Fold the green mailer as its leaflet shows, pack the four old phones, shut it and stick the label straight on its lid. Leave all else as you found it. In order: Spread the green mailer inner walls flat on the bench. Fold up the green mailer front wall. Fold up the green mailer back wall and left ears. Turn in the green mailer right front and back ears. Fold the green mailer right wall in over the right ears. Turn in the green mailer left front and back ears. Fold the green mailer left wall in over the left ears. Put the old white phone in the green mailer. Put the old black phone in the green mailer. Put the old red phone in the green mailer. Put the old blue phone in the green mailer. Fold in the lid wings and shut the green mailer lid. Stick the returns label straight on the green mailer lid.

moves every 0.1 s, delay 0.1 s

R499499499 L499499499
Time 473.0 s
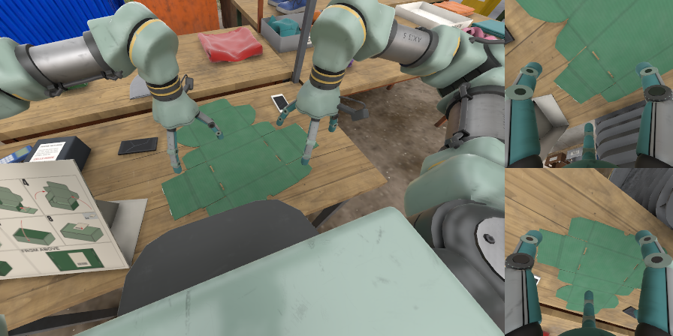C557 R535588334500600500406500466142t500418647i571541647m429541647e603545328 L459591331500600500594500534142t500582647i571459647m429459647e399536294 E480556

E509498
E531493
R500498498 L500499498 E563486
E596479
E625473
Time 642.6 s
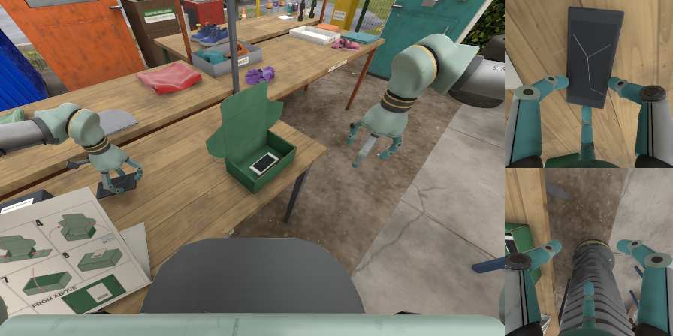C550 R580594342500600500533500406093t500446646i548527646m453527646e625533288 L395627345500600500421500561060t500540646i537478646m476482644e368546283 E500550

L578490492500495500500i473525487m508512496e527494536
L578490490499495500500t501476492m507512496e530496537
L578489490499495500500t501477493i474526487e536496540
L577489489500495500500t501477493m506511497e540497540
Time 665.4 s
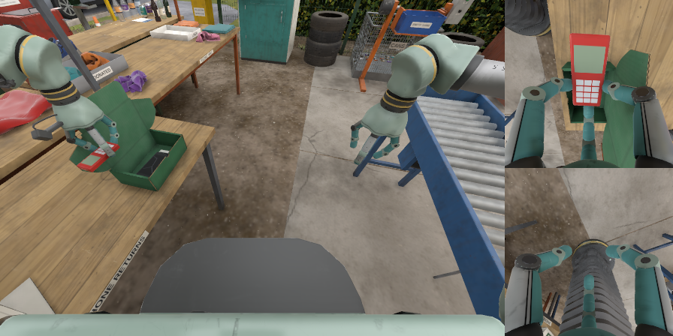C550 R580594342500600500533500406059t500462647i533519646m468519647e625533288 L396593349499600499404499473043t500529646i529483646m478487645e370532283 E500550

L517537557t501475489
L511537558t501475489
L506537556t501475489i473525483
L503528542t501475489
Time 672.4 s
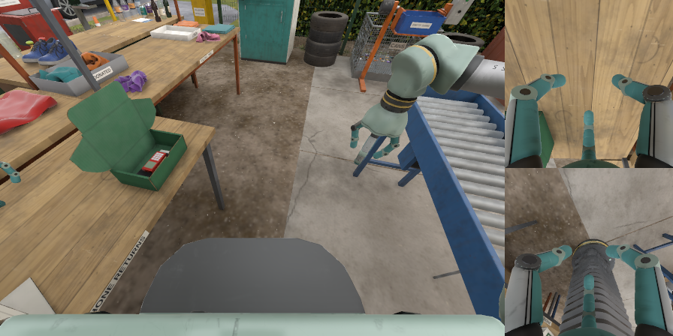C550 R580594342500600500533500406059t500462647i533519646m468519647e625533288 L320609320500600500404500473078t500547646i541476647m460477647e358545260 E500550

B489508502
B482514504
B474520505
B468525506
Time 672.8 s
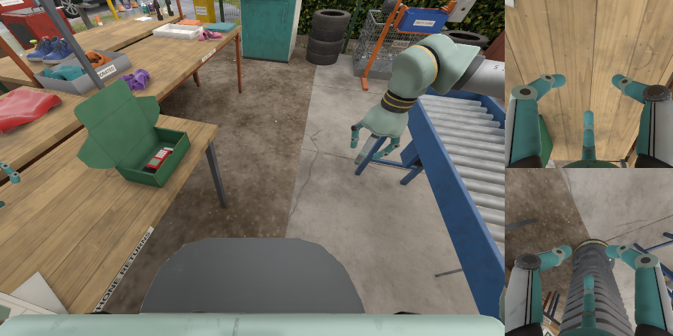C550 R580594342500600499533500406059t500462647i533519646m468519647e625532286 L319609319500600500404499473078t500547646i541476647m460477647e357545258 E500550

B462529507
B457533509
B452536510
B449539510
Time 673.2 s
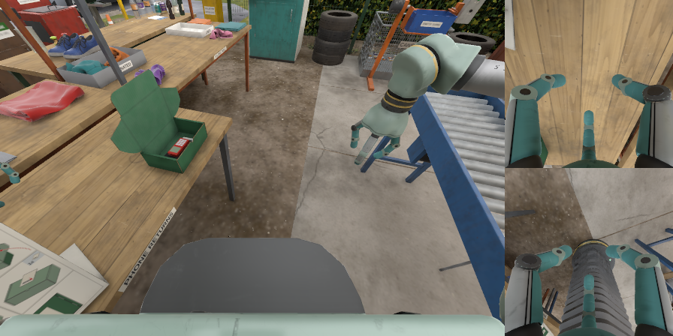C550 R580594342500600500533500406059t500462647i533519646m468519647e628532289 L320609320500600500404500473078t500547646i541476647m460477647e359545262 E500550

B446542511
B443544512
B441544512
B441544511
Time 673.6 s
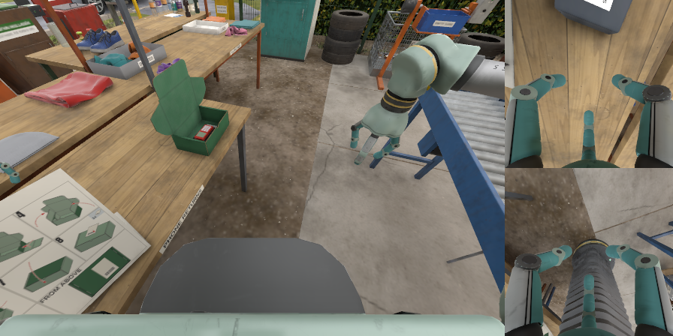C550 R580594342500600500533500406059t500462647i533519646m468519647e626533288 L320609320500600500404500473078t500547646i541476647m460477647e358545260 E500550

B442544511
B444543511
B446541511
B449539511
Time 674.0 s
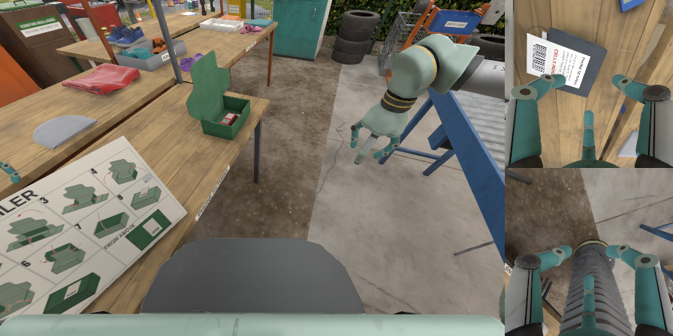C550 R581594343500600500533500406059t500462647i533519646m468519647e626533288 L320609320500600500404500473078t500547646i541476647m460477647e358545261 E500550

B453536510
B458532508
B464528507
B470524506
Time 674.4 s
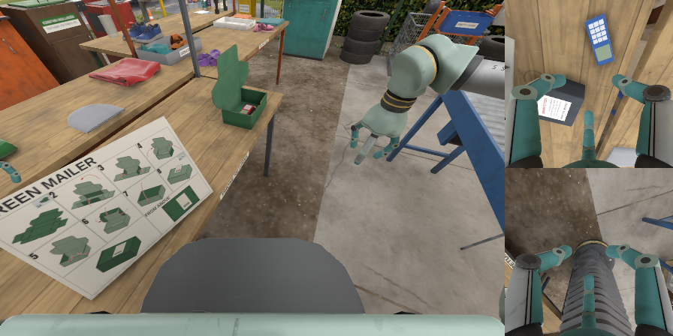C550 R581593343500600500534500406059t500462647i533519646m468519647e628533290 L320610321500600500404500473078t500547646i541476647m460477647e360545264 E500550

B476519505
B483513503
B490507502
hold
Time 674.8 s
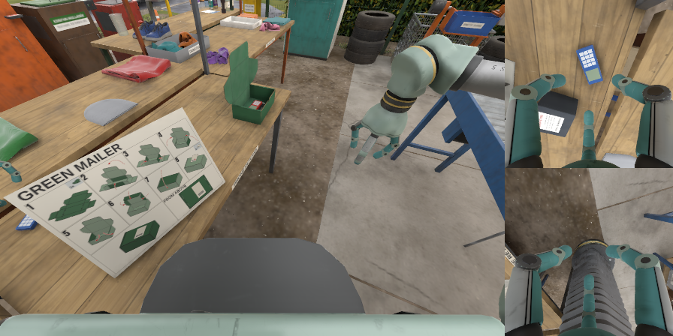C550 R581594343500600500533500406059t500462647i533519646m468519647e627533290 L321610321500600500404500473078t500547646i541476647m460477647e359545262 E500550

hold
hold
hold
hold
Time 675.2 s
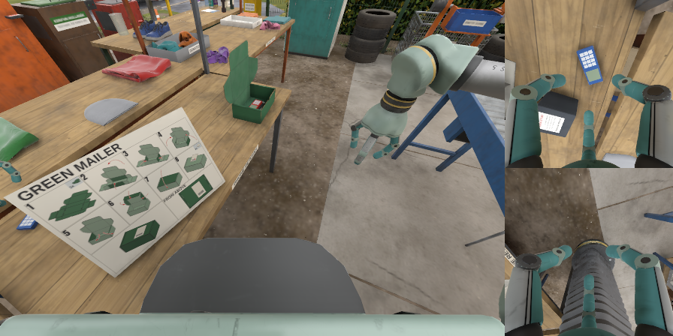C550 R580594343500600499533499406059t500462647i533519646m468519647e625533288 L320609320500600500404500473078t500547646i541476647m460477647e357544260 E500550

hold
hold
hold
hold
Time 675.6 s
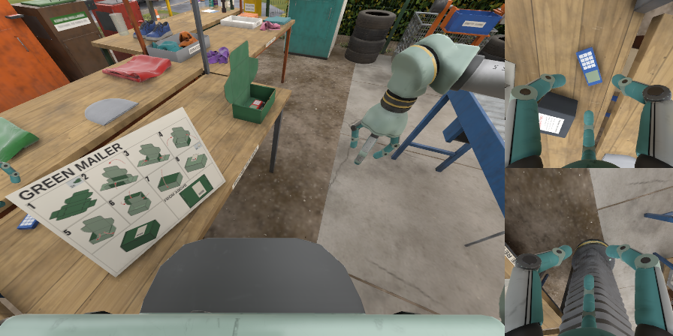C550 R580594342500600500533500406059t500462647i533519646m468519647e626533288 L320609320500600500404500473078t500547646i541476647m460477647e358545261 E500550

L501507505500489500500
L500518511500478500500
L499528517500474500500
L499531518500478500500
